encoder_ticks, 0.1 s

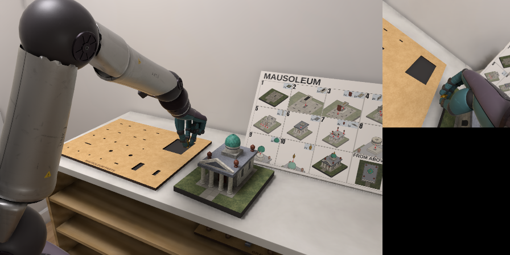R joints 44 22 46 101 -31 28 21, 586 -35 82, 1 0 -100, 100 -4 1, 3, tips 16 37 124, 24 55 126, 6 54 125, -10 43 56, -22 42 51. Torso joints 520. Base. Camera -121 -458 486, 79 46 -40, 50 -86 0
2545,2301,2576,3197,1690,2365,2282,3,16,37,124,24,55,126,6,54,125,-10,43,56,-22,42,51,520,0,0,2048

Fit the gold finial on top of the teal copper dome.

2687,2301,2665,3129,1781,2447,2132,0,16,46,121,23,49,123,6,50,123,-10,43,56,-21,41,51,520,0,0,2048
